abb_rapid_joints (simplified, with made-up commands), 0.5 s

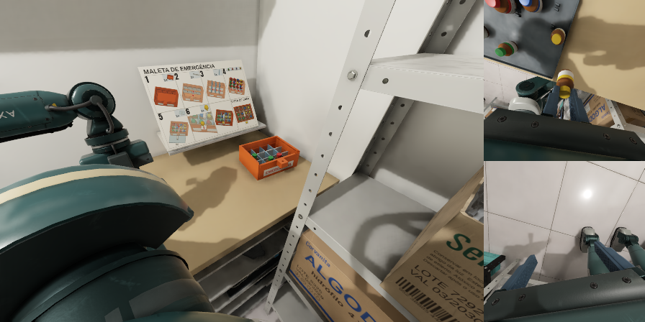R joints -58 4 8 81 -158 25 -39, -104 -301 478, -1 0 -100, -31 95 0, 110. L joints 72 144 -69 135 -57 90 -101, 116 422 1016, -2 -28 -96, 100 -7 0, 20. Torso joints 370. Base. Head 46 35. Camera 91 63 1315, 57 58 -58, 72 -70 0
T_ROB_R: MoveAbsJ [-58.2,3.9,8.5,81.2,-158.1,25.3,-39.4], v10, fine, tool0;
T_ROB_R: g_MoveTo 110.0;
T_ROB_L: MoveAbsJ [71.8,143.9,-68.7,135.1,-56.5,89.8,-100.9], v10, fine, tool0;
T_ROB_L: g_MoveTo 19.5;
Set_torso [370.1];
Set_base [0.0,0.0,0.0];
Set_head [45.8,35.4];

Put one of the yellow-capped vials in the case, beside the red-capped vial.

T_ROB_L: MoveAbsJ [71.9,144.1,-68.8,135.2,-56.5,89.8,-101.0], v150, fine, tool0;
T_ROB_L: g_MoveTo 0.0;
Set_base [0.0,0.0,-9.4];
Set_head [45.6,35.4];
